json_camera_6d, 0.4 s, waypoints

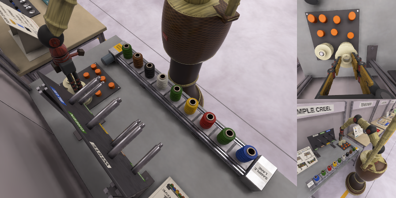R -360 -70 836, -5 55 84, 66 65 -38, 36. Base. Camera 820, -2 -50 -86
{"arm": {"position": [-0.360, -0.070, 0.836], "rotation": [0.752, -0.529, 0.393, 0.657, 0.649, -0.384], "gripper": 0.036}, "base": [0.000, 0.000, 0.000]}

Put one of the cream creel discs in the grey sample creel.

{"arm": {"position": [-0.266, -0.113, 0.789], "rotation": [0.639, -0.216, 0.738, 0.649, 0.667, -0.367], "gripper": 0.022}, "base": [0.000, 0.000, 0.000]}
